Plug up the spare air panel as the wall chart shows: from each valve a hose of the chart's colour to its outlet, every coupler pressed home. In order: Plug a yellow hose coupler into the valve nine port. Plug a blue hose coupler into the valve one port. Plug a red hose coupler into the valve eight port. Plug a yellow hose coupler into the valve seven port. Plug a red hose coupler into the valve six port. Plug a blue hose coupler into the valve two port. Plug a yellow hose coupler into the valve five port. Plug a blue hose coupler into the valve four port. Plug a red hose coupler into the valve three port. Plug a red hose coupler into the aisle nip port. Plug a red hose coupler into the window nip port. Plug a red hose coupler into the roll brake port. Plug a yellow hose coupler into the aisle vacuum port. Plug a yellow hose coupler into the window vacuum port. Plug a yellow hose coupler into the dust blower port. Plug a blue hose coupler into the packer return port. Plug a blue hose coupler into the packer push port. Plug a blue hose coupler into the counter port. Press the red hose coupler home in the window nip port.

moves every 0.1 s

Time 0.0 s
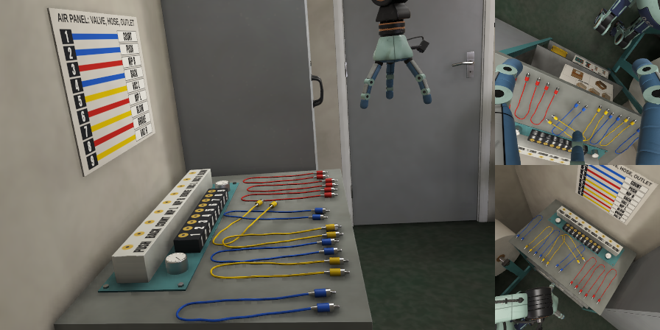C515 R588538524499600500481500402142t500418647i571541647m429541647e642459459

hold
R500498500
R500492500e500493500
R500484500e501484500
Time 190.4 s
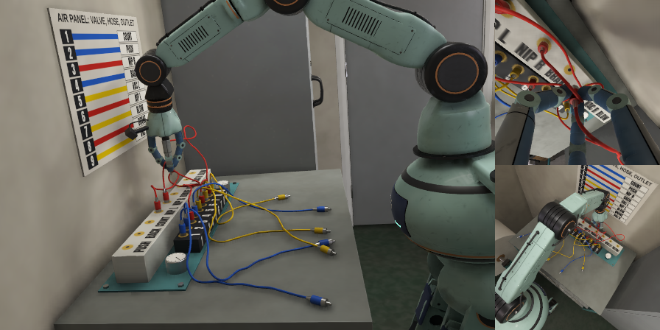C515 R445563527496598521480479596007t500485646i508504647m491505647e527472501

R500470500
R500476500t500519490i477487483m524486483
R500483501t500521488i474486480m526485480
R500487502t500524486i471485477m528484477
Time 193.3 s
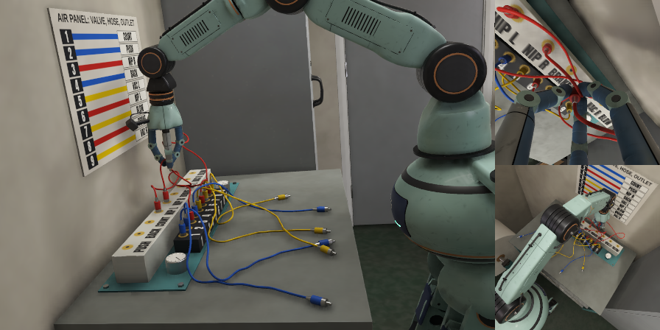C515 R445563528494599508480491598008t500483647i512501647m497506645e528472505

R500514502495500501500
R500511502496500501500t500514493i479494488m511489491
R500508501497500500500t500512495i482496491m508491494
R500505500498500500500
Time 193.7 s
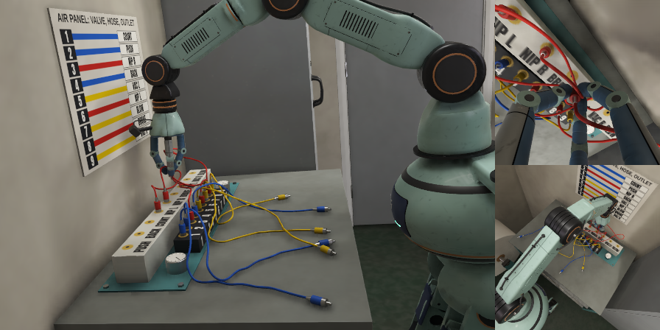C515 R445569529493600502480497598008t500484647i512501648m496507645e527475508

hold
Rt500512494m509490493
R500499500
hold
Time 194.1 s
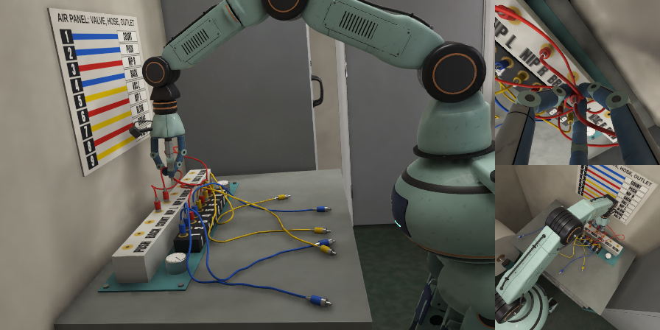C515 R444569529493600501480497598008t500484647i512502648m496507646e527475508

hold
hold
R500499500
hold
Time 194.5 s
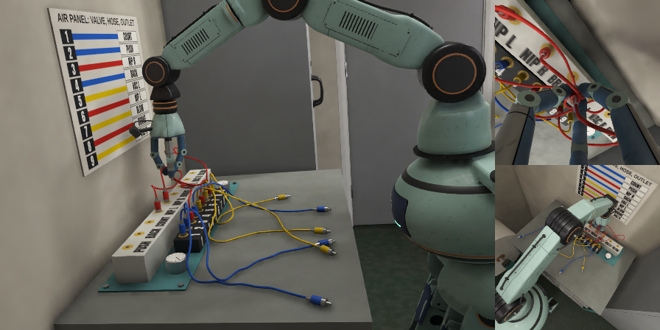C515 R444569529493600501480497598008t500484647i511502648m495507646e527475508

hold
hold
hold
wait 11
R502500496505500498500
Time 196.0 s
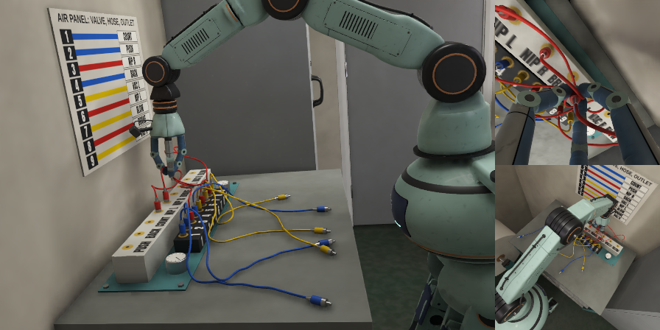C515 R444569529493600501480497598008t500484647i511502648m495507646e527475508

R503501491508500497500
R504503489506500498500t500513494i482494490m511489492
R505506490t500512495i483494491m510490493
R504510495
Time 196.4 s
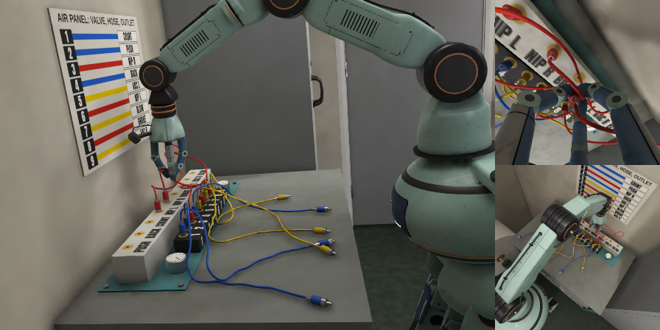C515 R446570525496599509480490598008t500484647i511502648m495507646e527473504

R502513498
R500513499
R500511500
R499507501
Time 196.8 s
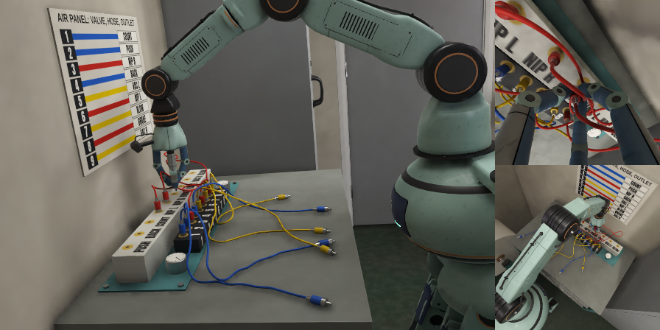C515 R447575524496600509480490598008t500484647i511502648m495507646e525475504

R499503502
R497501504
R496501507
R496501508
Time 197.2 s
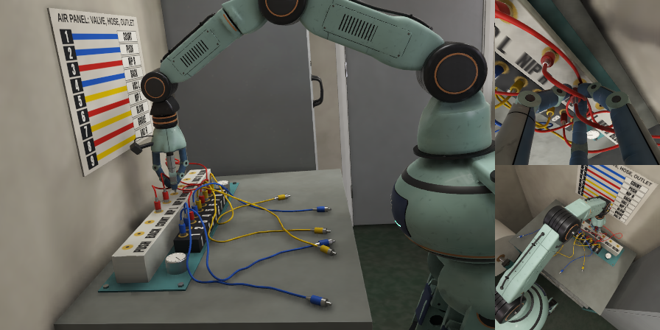C515 R446576526496600509480490598008t500484647i511502648m495507646e525477505

R496499508
R497499505
R499500502
hold
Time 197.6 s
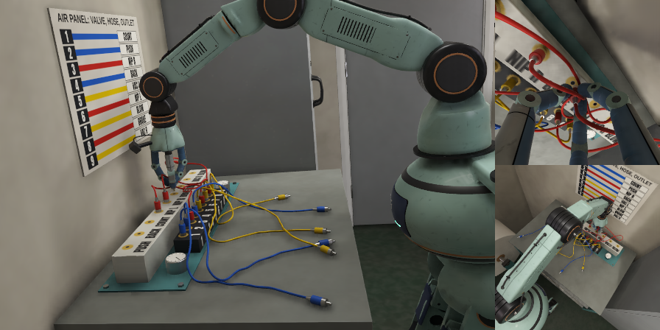C515 R444576529496600509480490598008t500484647i511502648m495507646e524479506

hold
hold
R500501500497500501500
R500501500495500502500
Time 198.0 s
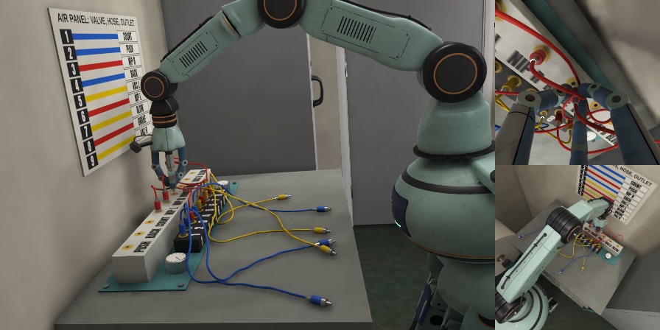C515 R444577528495600506480493598008t500484647i511502648m495507646e524479506

R501501500494499503500
R501501500494499503500
R500502501
R500503500
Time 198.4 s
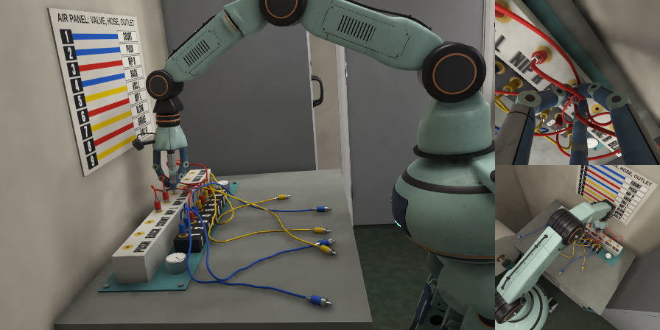C515 R444577528492600500480498598008t500484647i511502648m495507646e525478508

R500504499
R500504500
R500503500
Rt500513494i482494490m511489492
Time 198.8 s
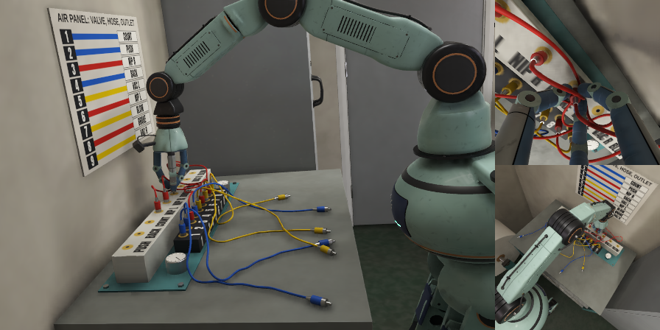C515 R445578528492600500480498598008t500484647i511502648m495507646e525478508

R500502500t500514493i480493489m512488491
Rt500515492i478492487m514487489
R500502500t500519490i474489483m518485486
R500506500t500526484i466485473m526480476
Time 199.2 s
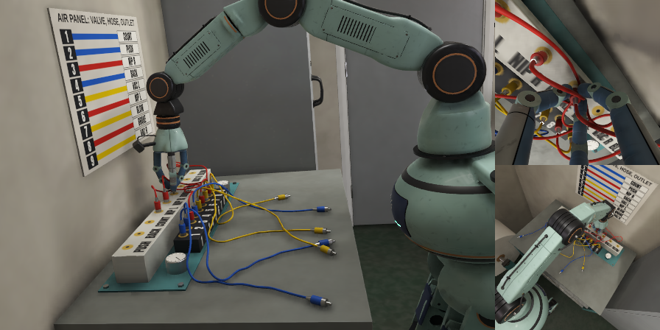C515 R445578528492600500480498598007t500484647i511502647m496507645e525478508

R500511500t500527483i465484471m527480474
R500514501
R500516501
hold
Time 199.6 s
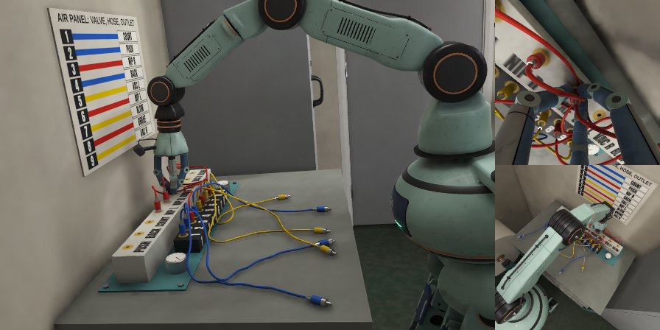C515 R444581528491600500480498598006t500485646i510502647m497508645e524479509

hold
R500511501
hold
R500509500t500525486i468485475m524482478
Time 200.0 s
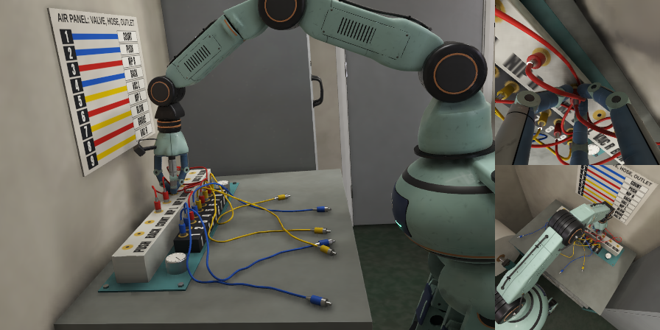C515 R444581528491600500480498598006t500485646i510502647m497507645e524479509

R500504500t500514492i481493486m512489489
R500502500t500501498i499503497m494499499
R499501500t500495501i507508500m487504502
R500498500t500495501i507509501m485504503
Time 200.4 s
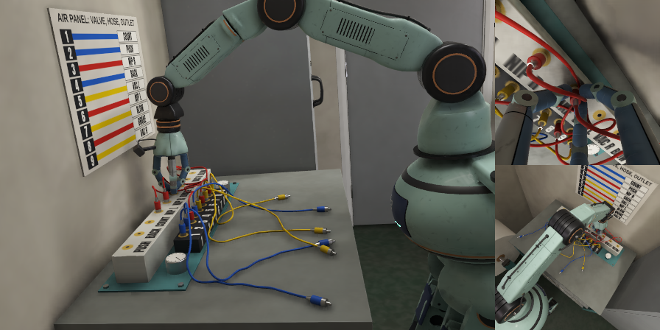C515 R444581528492600500480498598014t500482646i513506646m491509645e524479509

R501492500t500495501i508509501m485504503
R501490500t500498500i504503500m492501501
Ri501500500m498499500
R500499500m502498500
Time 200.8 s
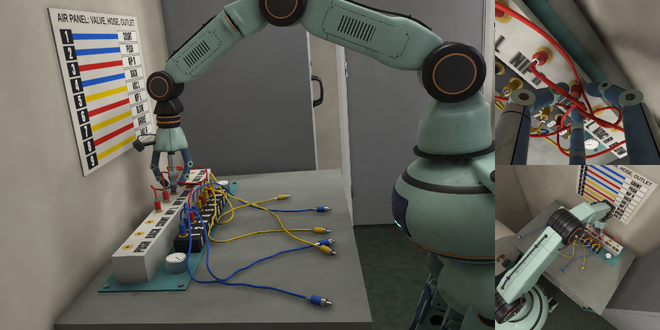C515 R445578528492600500480498598027t500479647i519511646m481511647e525478508

Ri499499500m502499500
hold
hold
R500493500
R501482500
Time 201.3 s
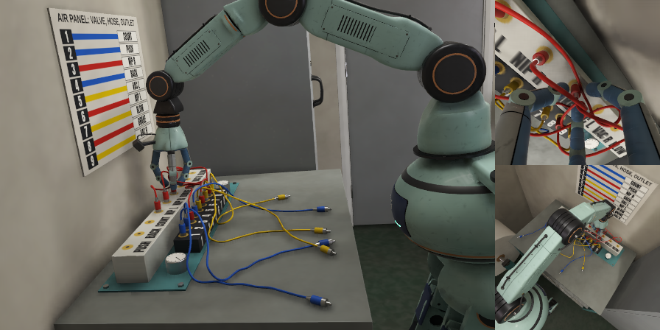C515 R445577528492600500480498598026t500479647i518511647m482510647e526477508

R502471500
R503464500
R503461500
R503462500
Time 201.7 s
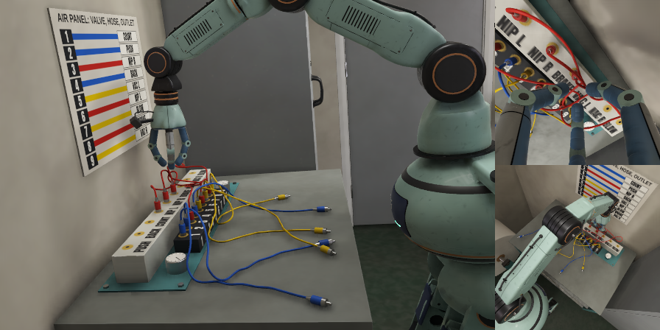C515 R446562528492600500480498598026t500479647i518511646m482510647e530470507

R502468500
R502476500
R501486501
hold
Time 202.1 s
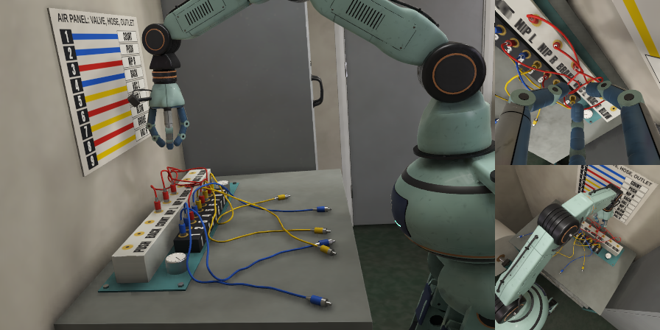C515 R447550528492600500480498598026t500479647i518511646m482510647e533466507

R499500500
hold
hold
hold
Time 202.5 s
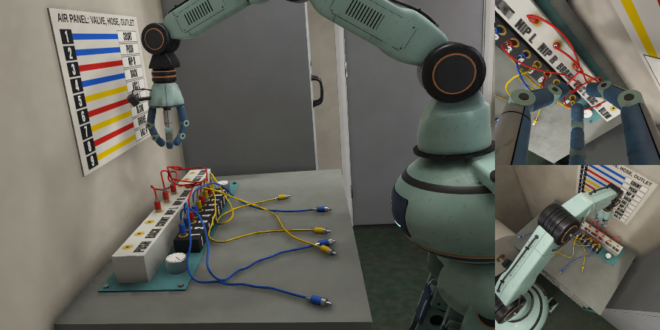C515 R446550528492600500480498598026t500479647i518511646m482510647e533466507

hold
hold
R510500493
R521500485499500500500
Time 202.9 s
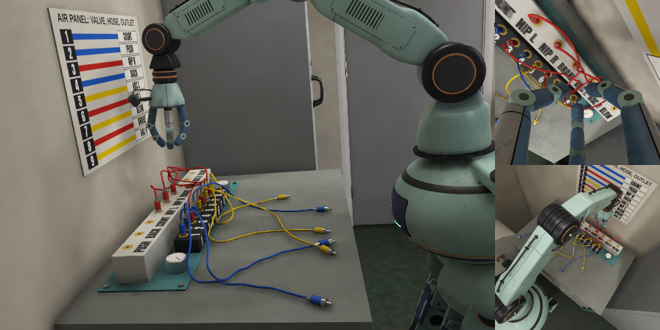C515 R448551527492600500480498598026t500479647i518511646m482510647e534464506

R532500477499498500500
R539501472498497499500
R544502468496495498500
R547504466495493497500
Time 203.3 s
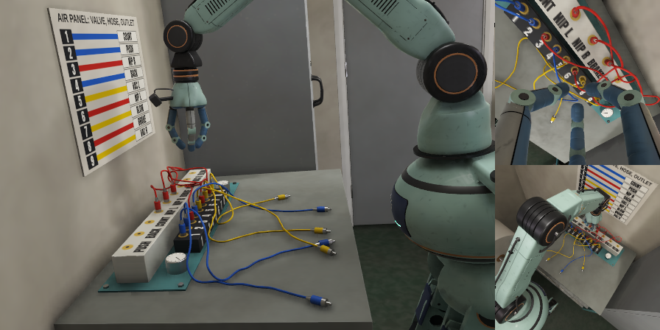C515 R464551514492600497475501597026t500479647i518511646m482510647e545451501

R549506466495493496500
R550508464495493495500
R549510464495492495500
R548512465495492495500
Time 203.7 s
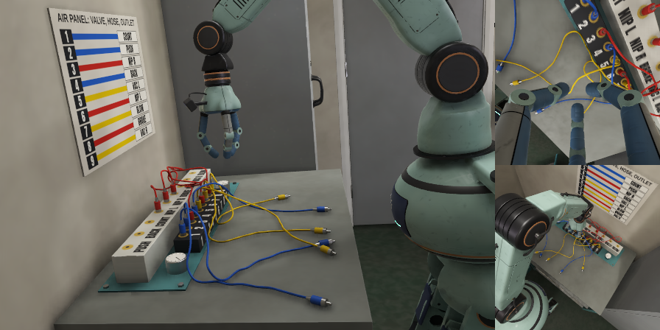C515 R485555498498599489465509593026t500479647i518511646m482510647e556442495

R547515466494492495500
R546518466494492495500
R545522467495492495500
R545526467495492495500
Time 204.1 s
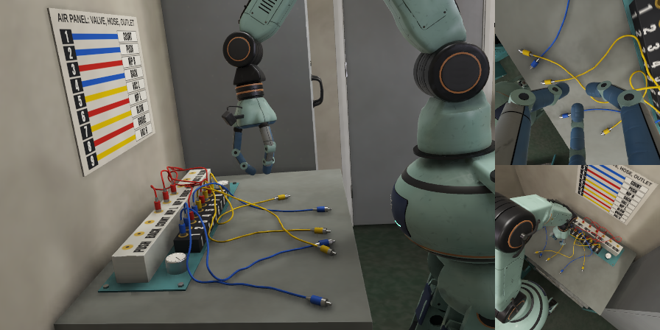C515 R506563482506598482455519587026t500479647i518511646m482510647e562439491

R541531469495492496500
R539535471496493496500
R533535476497495496500
R526532482498496498500
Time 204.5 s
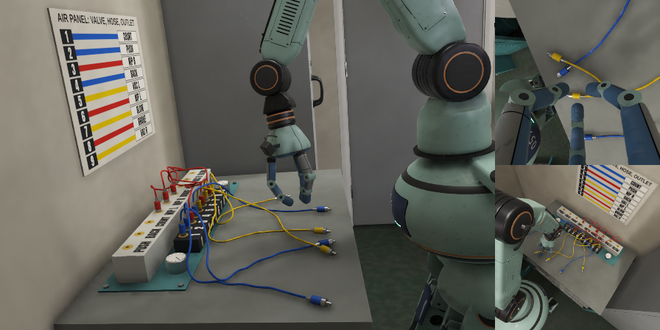C515 R522578469514597478447526581026t500479647i518511646m482510647e556442486

R518527487499498499500
R512521491
R507512496
hold
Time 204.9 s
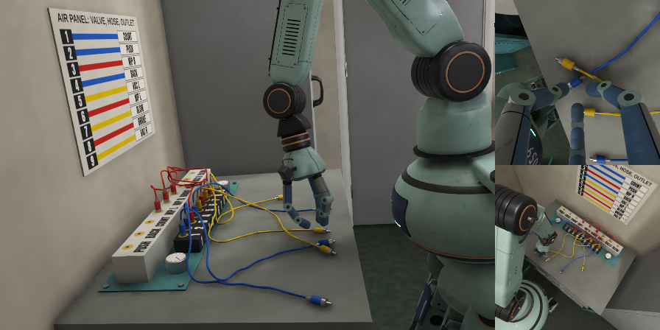C515 R528587465515596478446527580026t500479647i518511646m482510647e550446484

hold
hold
R502504489498497499500t500505500i495497500m504497500
R504509479496495497500i492495500
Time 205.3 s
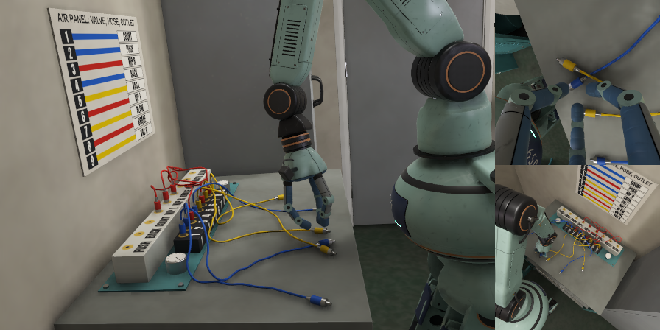C515 R529588463516596476445528578024t500480647i517510647m483510647e549447483

R505510476496494497500t500505500i496497500m504497500
R506509478496494497500t500505500i495497500m505498500
R504505486t500505500m505498500
Rt500503499i495498498m504498498
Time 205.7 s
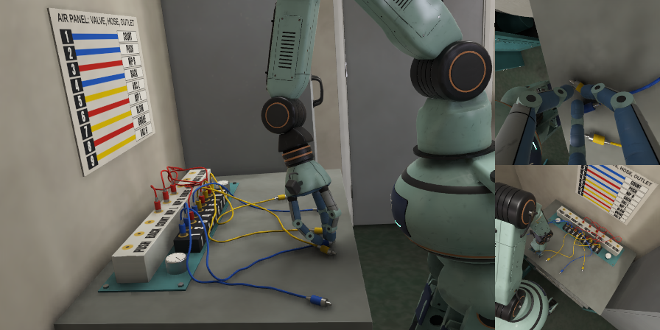C515 R531591454522594473440534573011t500487647i511506647m488507647e545451478

Rt500509495i487493493m512493493
Rt500503499i496498498m504497498
Rt500506497i493495496m508495496
Rt500509496i489494493m512494493
Rt500508496i490494494m511494494
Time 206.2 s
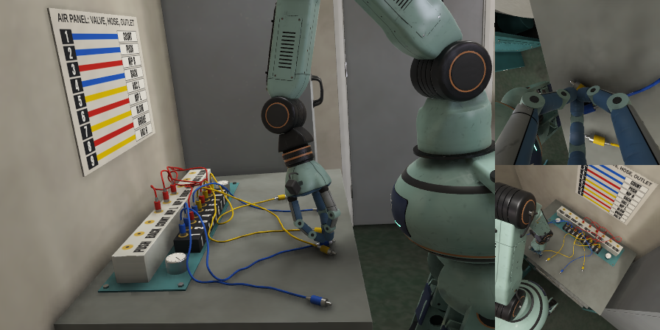C515 R531591454522594473441535573000t500492645i506503644m494503644e545451478

Rt500499501i501501501m499501501
Rt500497502i504503502m497503502
Rm497502502
hold
R500501500m499501501
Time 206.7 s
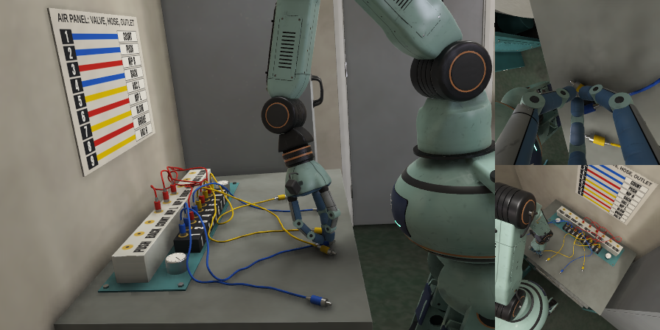C515 R531591454522594473441535573005t500490646i509506646m491505646e545451478

R500505500
R500509500
R500509500
R500507499
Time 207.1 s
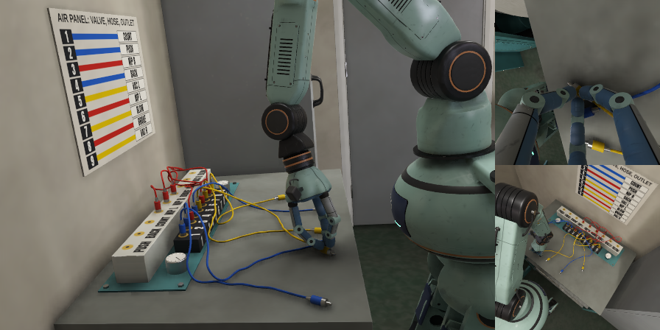C515 R530595454522594473441535573006t500489646i510506646m491505647e543453478

R503504493
R506501487t500495500i504503500m496503500
R504499490m496503499
R501498497i504503500m495503499
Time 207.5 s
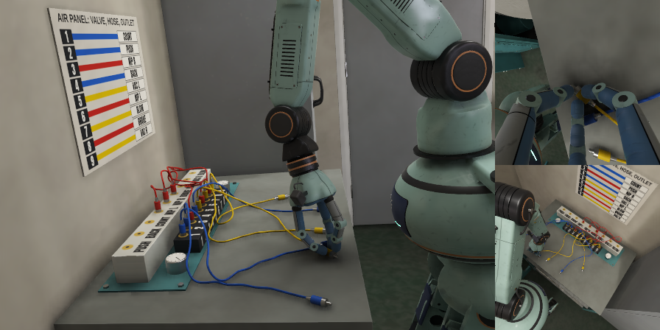C515 R532595450522594473440534573014t500485646i513508646m487508646e543453475

R500497500t500498500i502501500m498501500
R500495501t500495500i504502500m496502500
R500490500
R500486500m497502500
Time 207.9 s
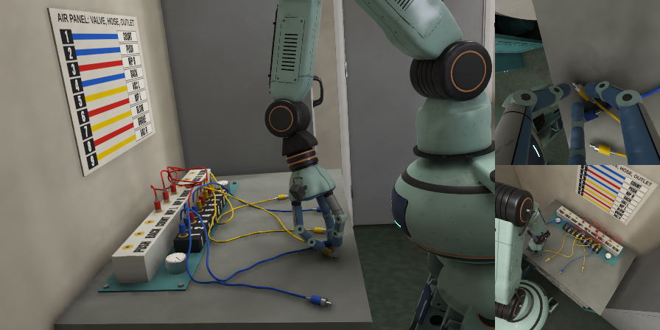C515 R532591450521594473440534573022t500481646i517510646m483509646e545451475

R500489500
hold
hold
hold
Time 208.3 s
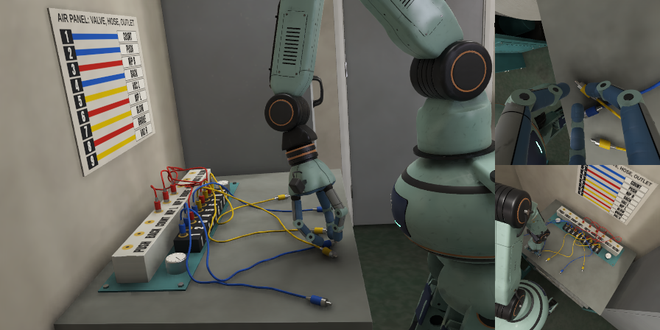C515 R532590450522594473441535573024t500480646i517510646m482510646e547449476

R498499507501500500500
R496497514502500501500
R495495518503499503500
R495495519504499503500
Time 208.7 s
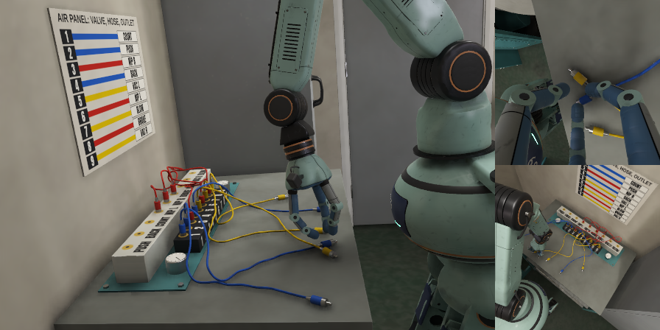C515 R530588457519595476439531573025t500480646i518510646m482510646e548448478

R495496518503500502500
R497497514502500501500
R498498508
hold
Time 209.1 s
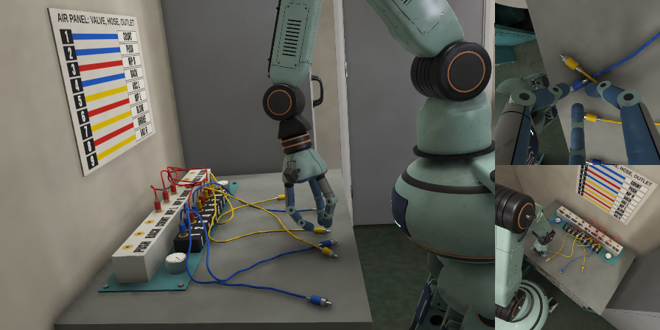C515 R529587462518596478439528574025t500480646i518510646m482510646e550446481

hold
hold
R502510487501505501500
R504519475501509501500
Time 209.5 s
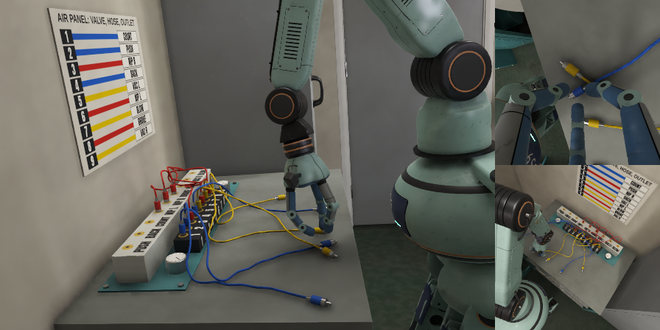C515 R530590458516596479443527577025t500480646i518510646m482510646e549447480

R504518479500506500500
R502513488
R501510495
R501507498
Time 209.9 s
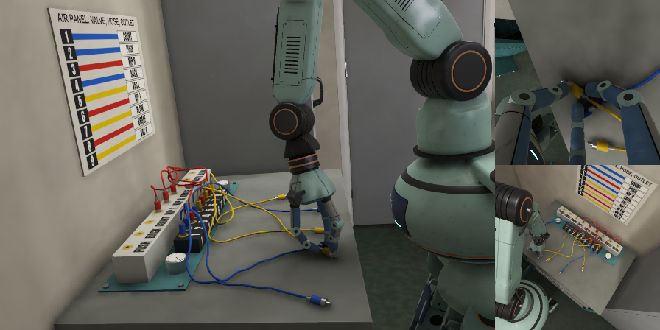C515 R530596453516596478445527579025t500480646i518510646m482510646e544452475

R502504498
R502503497
R503503496
R503503497
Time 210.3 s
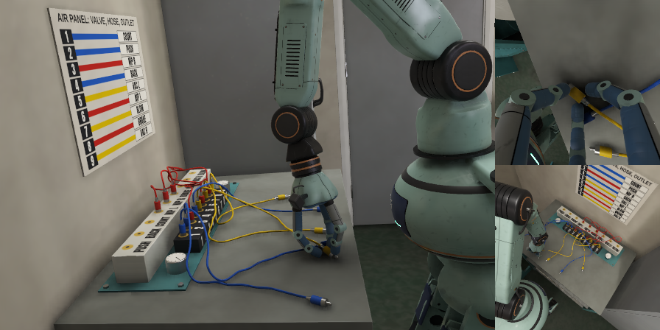C515 R531597451516596478445527579024t500480646i518510646m482510646e543453474

R501502498
R500501499t500499501
Rm500500501
R500501500500501500500i500501501
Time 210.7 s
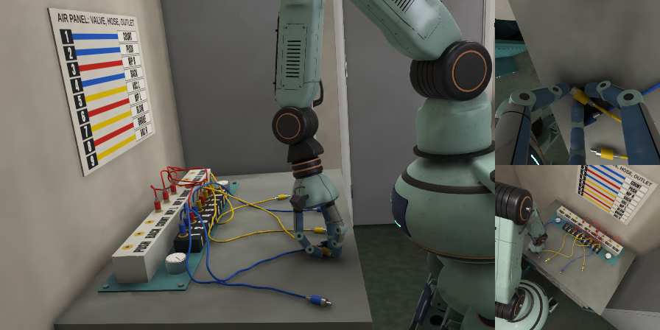C515 R532597451516596478445527579024t500479647i517510646m483510646e543453473

hold
hold
R498496502
R496492504i501501501
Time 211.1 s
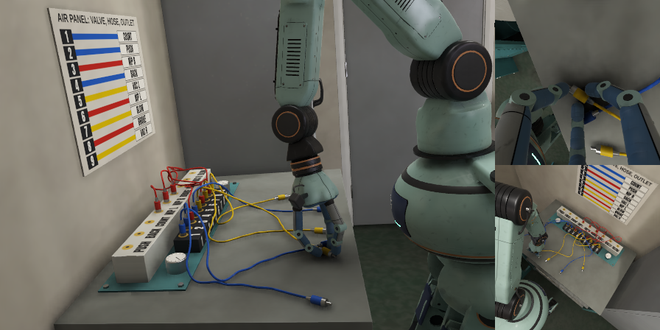C515 R531596452515596478446527580025t500479647i517510647m482510647e544453474

R495494506t500501499
R495498506
R497502503
R500505500i500500499
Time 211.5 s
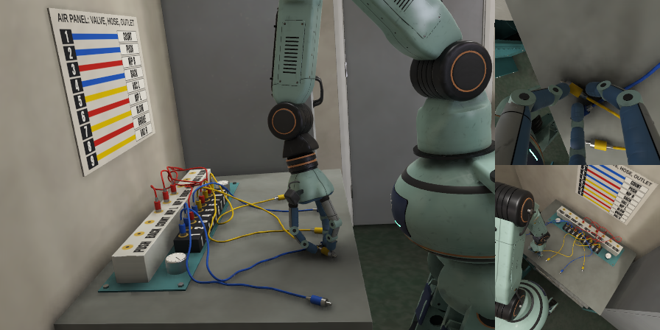C515 R530595454515596477446527580025t500480646i518510647m482510647e544452475

R502504498
R503503497
R503503496
R502503497t500499501
